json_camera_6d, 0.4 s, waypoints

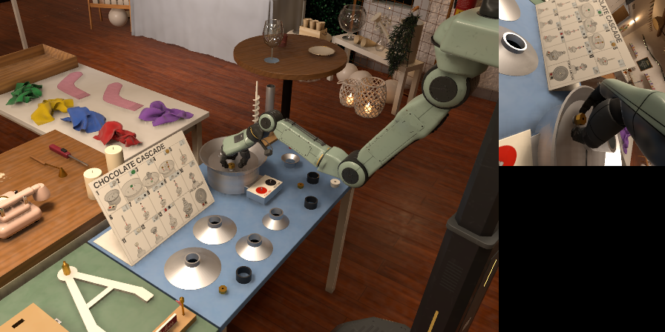R -58 -5 1768, -5 59 81, -100 1 -7, 18, tips 20 32 148, 21 85 150, 8 53 89, -13 48 80. Base. Camera 1113, 3 -83 -56
{"arm": {"position": [-0.058, -0.005, 1.768], "rotation": [0.053, 0.810, -0.584, -0.997, 0.012, -0.074], "gripper": 0.018, "thumb": [0.020, 0.032, 0.148], "index": [0.021, 0.085, 0.150], "middle": [0.008, 0.053, 0.089], "ring": [-0.013, 0.048, 0.080]}, "base": [0.000, 0.000, 0.000]}

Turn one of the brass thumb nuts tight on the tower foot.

{"arm": {"position": [-0.072, -0.018, 1.788], "rotation": [0.048, 0.810, -0.584, -0.998, 0.011, -0.067], "gripper": 0.016, "thumb": [0.019, 0.031, 0.148], "index": [0.020, 0.078, 0.150], "middle": [0.008, 0.053, 0.088], "ring": [-0.013, 0.048, 0.080]}, "base": [0.000, 0.000, -0.002]}
